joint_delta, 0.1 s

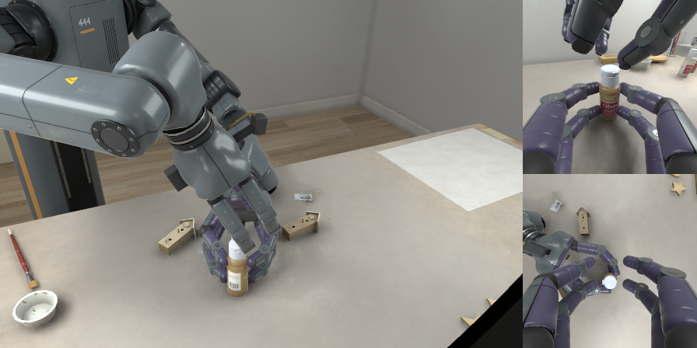R joints -47 110 42 84 -58 66 -135, 679 -384 138, 28 31 -91, 74 -67 0, 44, tips 22 -31 176, 22 31 176, -22 32 176, -22 -31 176. L joints 50 1 -68 63 -78 17 -148, 664 -390 46, 33 -92 -21, -94 -34 1, 26, tips 22 21 176, 22 -23 176, -22 -22 175, -22 21 175. Torso joints 461. Camera 863 -843 525, -29 80 -52, 94 35 2

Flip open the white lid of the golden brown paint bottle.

R488500493502501481495501t500500500i500500500m500500500r500500500 L499500500500500500500485t500469485i500543477m500541477r500460478
